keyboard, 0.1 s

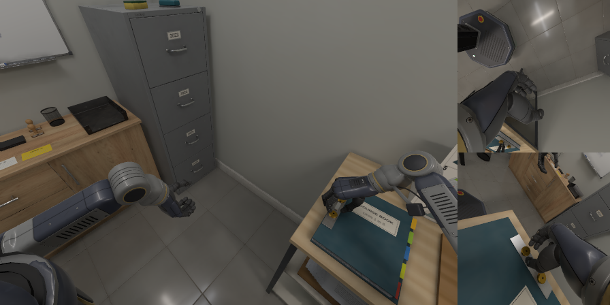R 350 531 325, 0 100 1, -97 0 25, 25, tips 15 27 124, 24 67 125, 6 67 126, -10 40 66, -22 39 59. L -136 494 362, 49 43 76, 17 -90 40, 47, tips 15 -16 124, 21 -78 125, 4 -78 125, -13 -78 122, -28 -80 109. Base. Camera 596, 0 66 75, 100 0 0

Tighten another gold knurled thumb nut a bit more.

R> a1 r1 q1 L> x1
